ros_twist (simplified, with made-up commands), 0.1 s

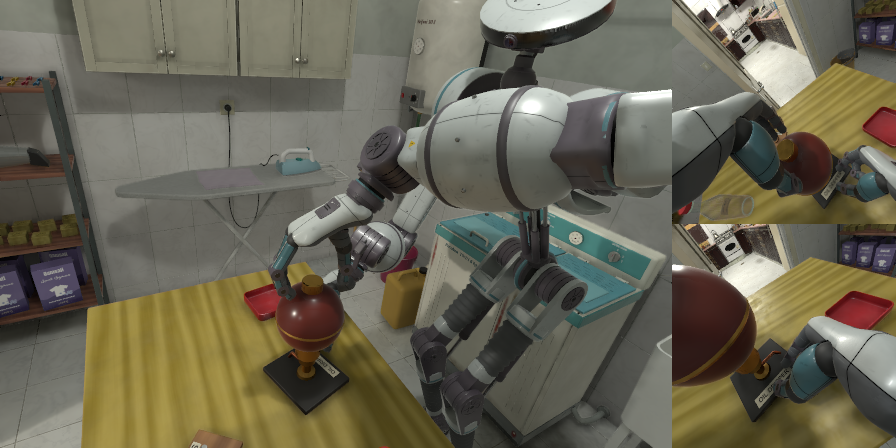R 579 132 35, 19 74 -64, 86 -45 -26, 13, tips 22 35 154, 23 82 155, 9 54 93. L 615 188 245, -1 2 -100, -100 -4 0, 82, tips 21 -1 153, 30 -105 155, 6 -103 154. Camera 778 709 639, -31 -83 -45, -95 31 9

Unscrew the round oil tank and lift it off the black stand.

right_twist: {linear: {x: 0.000, y: 0.000, z: 0.000}, angular: {x: 0.00, y: 0.00, z: 0.00}}
right_gripper: {position: 0.028}
right_thumb: {thumb_x: 0.000, thumb_y: 0.000, thumb_z: 0.000}
right_index: {index_x: 0.000, index_y: 0.000, index_z: 0.000}
right_middle: {middle_x: 0.000, middle_y: 0.000, middle_z: 0.000}
left_twist: {linear: {x: -0.006, y: -0.002, z: 0.013}, angular: {x: 0.00, y: -0.01, z: -1.52}}
left_gripper: {position: 0.067}
left_thumb: {thumb_x: 0.000, thumb_y: -0.037, thumb_z: 0.000}
left_index: {index_x: 0.000, index_y: 0.000, index_z: 0.000}
left_middle: {middle_x: 0.000, middle_y: 0.011, middle_z: 0.000}
